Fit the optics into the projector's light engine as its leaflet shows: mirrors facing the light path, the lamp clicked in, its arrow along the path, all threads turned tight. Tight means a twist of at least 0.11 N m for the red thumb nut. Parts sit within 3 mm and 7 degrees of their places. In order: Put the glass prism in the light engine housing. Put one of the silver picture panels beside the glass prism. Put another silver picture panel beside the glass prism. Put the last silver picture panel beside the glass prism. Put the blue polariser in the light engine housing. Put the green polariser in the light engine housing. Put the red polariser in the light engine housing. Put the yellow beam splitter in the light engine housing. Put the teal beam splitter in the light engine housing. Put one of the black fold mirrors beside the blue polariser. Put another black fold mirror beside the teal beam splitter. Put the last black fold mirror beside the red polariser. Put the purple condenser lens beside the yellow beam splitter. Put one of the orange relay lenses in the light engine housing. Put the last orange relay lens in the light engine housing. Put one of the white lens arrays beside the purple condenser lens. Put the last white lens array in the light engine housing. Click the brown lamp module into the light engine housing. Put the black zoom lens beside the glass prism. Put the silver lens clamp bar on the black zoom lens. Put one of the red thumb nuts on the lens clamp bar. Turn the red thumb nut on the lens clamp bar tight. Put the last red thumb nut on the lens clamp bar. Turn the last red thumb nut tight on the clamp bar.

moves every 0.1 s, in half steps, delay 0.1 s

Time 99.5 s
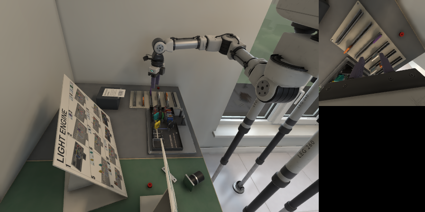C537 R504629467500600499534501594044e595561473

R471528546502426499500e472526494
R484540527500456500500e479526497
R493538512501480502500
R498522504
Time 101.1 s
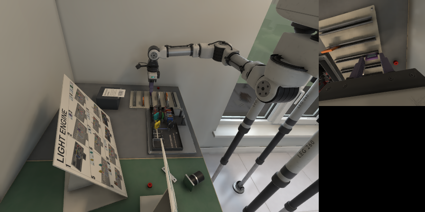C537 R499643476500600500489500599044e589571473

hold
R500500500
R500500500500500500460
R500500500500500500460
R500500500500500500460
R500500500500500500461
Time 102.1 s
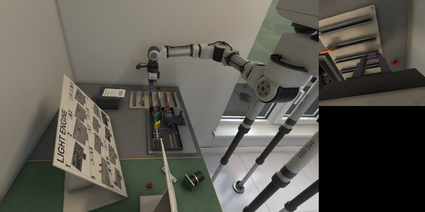C537 R499642476500600500489500599035e589571473

R503402476500488500500e503446498
R510418436500466500500e509458499
R516452394499446498500e509472499
R520484367499432498500e502488499
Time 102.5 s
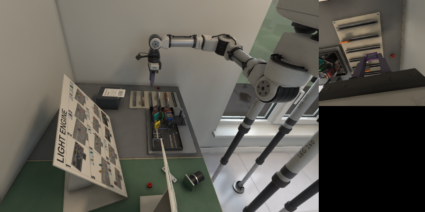C537 R500625470499600500478500598035e591562473

R518496361499428498500e491494497
R520502360499428498500e478496493
R520502360499428498500e473498492
R520500360500428500500e463500488
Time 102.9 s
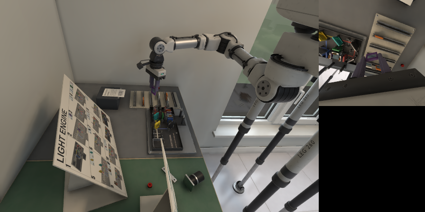C537 R504623442500600500435500576035e589559472

R520500360500428500500e453500483
R521502361499428498500e442506478
R519502362499428498500e437504474
R518506368497432499500e434506469
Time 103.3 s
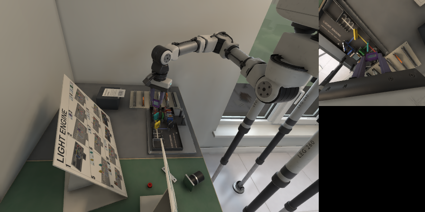C537 R508623414500600501406500534035e580559468

R518512382498440501500e432510463
R512526420500460500500e452514474
R506536458500478500500
R503530486
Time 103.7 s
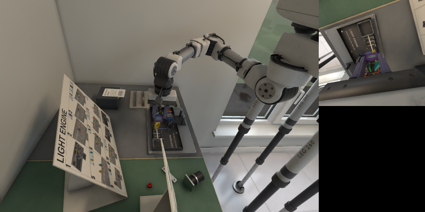C537 R512626390500600500400500493035e567561462

hold
R498502501
R498500501500500500500
hold
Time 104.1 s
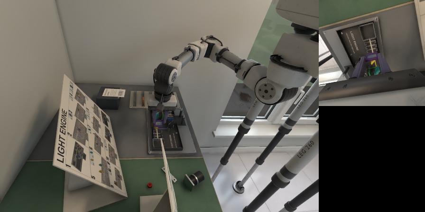C537 R512629389500600500401500489035e566563461

hold
hold
R500516500
R498532501
R498538501
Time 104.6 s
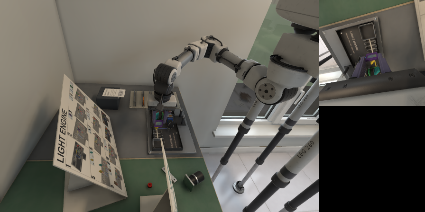C537 R512630389500600500401500489035e565564461

R498534501
R501530502
R500526500
R500522500
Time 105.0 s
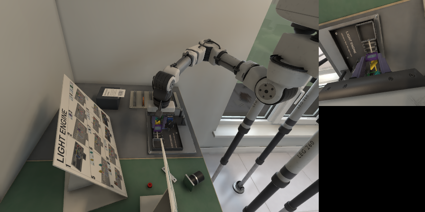C537 R512638389500600500401500489035e565568461

R500520500e500504500
R500512500
hold
hold
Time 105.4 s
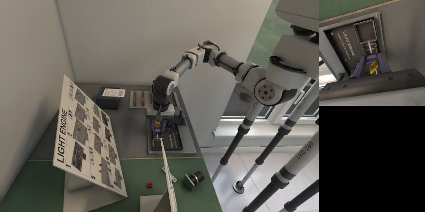C537 R512642389500600500401500489035e565569461

hold
R500504500
R500506500
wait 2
R500506500500498500510
R500506500500498500508
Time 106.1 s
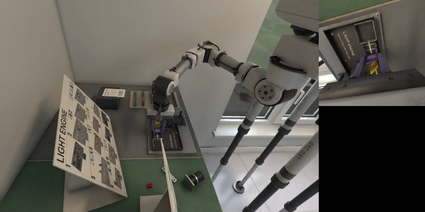C537 R512642389500600500401500489035e565570461

R500506500500500500500
hold
hold
hold
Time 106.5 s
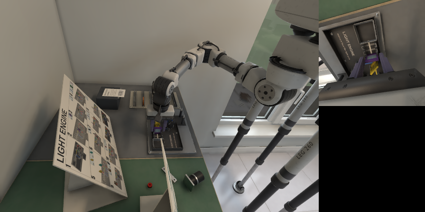C537 R512643389500600500401500489043e564570461

R501488502
R500468500
R494446513500510500500
R487432535500528500500
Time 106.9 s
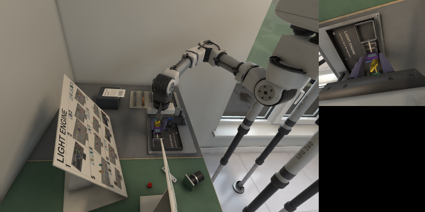C537 R512638389500600500401500489043e565569461

R476442569500552500500e535468517
R464470601500578500500e547474524
R454492622500594500500e547486524
R452500630500600500500e539496519
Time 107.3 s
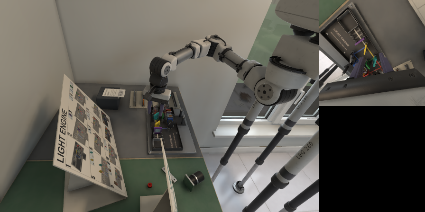C537 R506629405500600500405500532043e572563465

R452500630500600500500e529502514
R452500630500600500500e521502510
R453506625501596502500e511502505
R457516615501588502500e501506502
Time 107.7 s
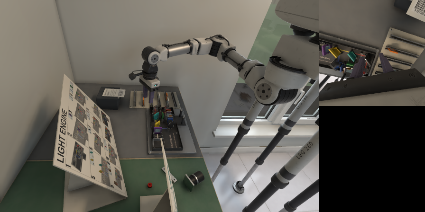C537 R496629432501600499449501586043e578563468

R468528589501568502500
R481540551500540500500
R492540520500516500500
R496522505
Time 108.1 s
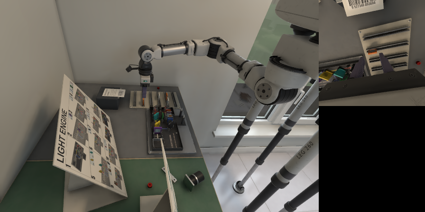C537 R491636447501600499489501599043e578566468

R499506498
hold
hold
hold
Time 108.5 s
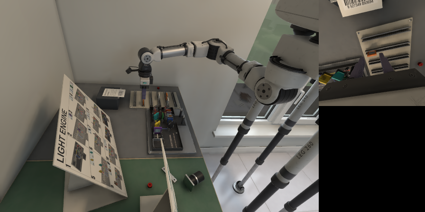C537 R490637447500600499489501599043e578567468

R500500500
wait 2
R500516500
R501530502
R501534502
R499526503e500506500
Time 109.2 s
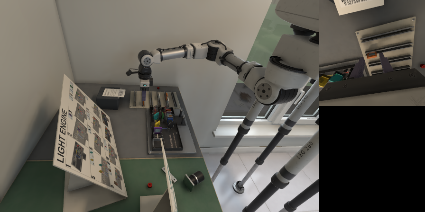C537 R490641448500600499489501599043e577569468

R500516500
hold
hold
hold
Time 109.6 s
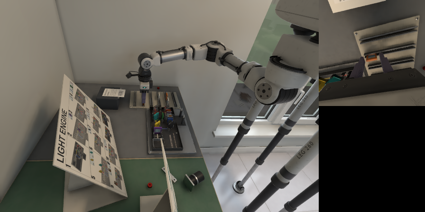C537 R490644448500600499489501599043e577570468

R500500500500500500460
R500500500500500500460
R500500500500500500460
hold
R500500500500500500468
hold
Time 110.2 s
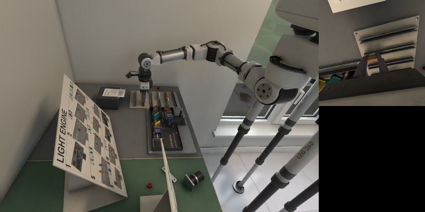C537 R490644448500600499489501599029e577570468

R500496500
R500476500
R500452500500498500500
R503418493500492500500
R507400486500478500500e511446498
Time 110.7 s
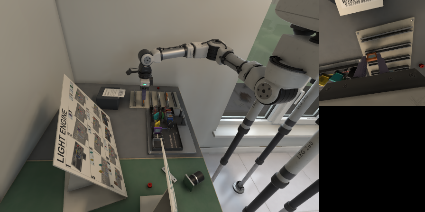C537 R490637448500600499488501599029e578568468

R521420467500448500500e514456500
R534456451502418499500e517478503
R541486439502400499500e520500508
R542496436499396498500e517504508
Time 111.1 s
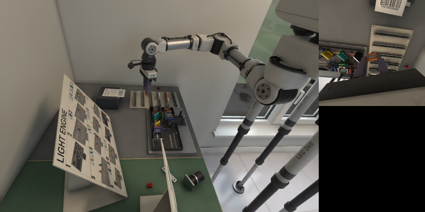C537 R495623440500600500448500585029e581560468

R543500438499398498500e511506505
R541502439499400498500e511506505
R538506441500402500500e508510504
R535512448500410500500e501512502
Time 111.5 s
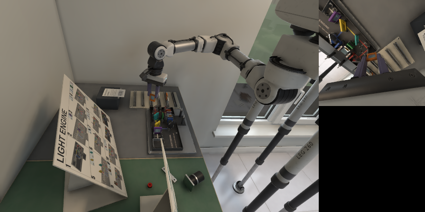C537 R504623427500600500404500529029e583561470

R526526463500436500500
R514538478499466498500
R506530491499486498500
R501514497
